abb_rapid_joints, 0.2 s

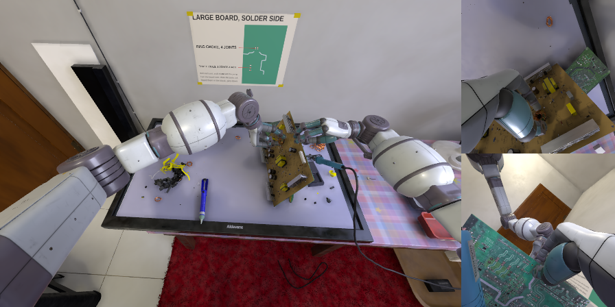R joints 60 48 -31 77 144 -79 -99, 697 -262 806, 8 80 -60, -6 60 80, 0, tips 21 51 152, 29 68 153, 6 69 153. L joints 88 19 -70 87 71 -67 151, 746 -199 753, 4 -92 -38, 0 -38 93, 13, tips 22 -34 153, 24 -80 155, 8 -56 78. Torso joints 373. Base. Head 0 52. Camera 231 0 1315, 62 0 -78, 0 -100 0
T_ROB_R: MoveAbsJ [59.9,47.9,-30.5,77.3,144.2,-78.7,-98.6], vmax, fine, tool0;
T_ROB_R: g_MoveTo 0.0;
T_ROB_R: Set_thumb [20.7,51.2,152.4];
T_ROB_R: Set_index [29.1,68.4,153.4];
T_ROB_R: Set_middle [5.6,69.5,153.3];
T_ROB_L: MoveAbsJ [87.9,18.8,-70.4,87.0,71.5,-67.1,151.0], vmax, fine, tool0;
T_ROB_L: g_MoveTo 13.2;
T_ROB_L: Set_thumb [21.5,-34.3,153.0];
T_ROB_L: Set_index [23.7,-80.0,154.6];
T_ROB_L: Set_middle [8.4,-55.7,78.3];
Set_torso [372.6];
Set_base [0.0,0.0,0.0];
Set_head [-0.1,51.7];

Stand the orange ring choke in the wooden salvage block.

T_ROB_R: MoveAbsJ [59.8,47.8,-30.4,77.3,144.5,-78.9,-98.8], vmax, fine, tool0;
T_ROB_R: Set_thumb [21.5,73.3,143.4];
T_ROB_R: Set_index [29.1,49.2,144.6];
T_ROB_R: Set_middle [6.0,58.5,146.3];
T_ROB_L: MoveAbsJ [88.4,20.9,-70.3,88.8,72.7,-67.3,150.8], vmax, fine, tool0;
T_ROB_L: g_MoveTo 0.0;
T_ROB_L: Set_thumb [22.6,-46.8,150.0];
T_ROB_L: Set_index [24.7,-69.2,151.8];
T_ROB_L: Set_middle [8.4,-55.8,78.1];
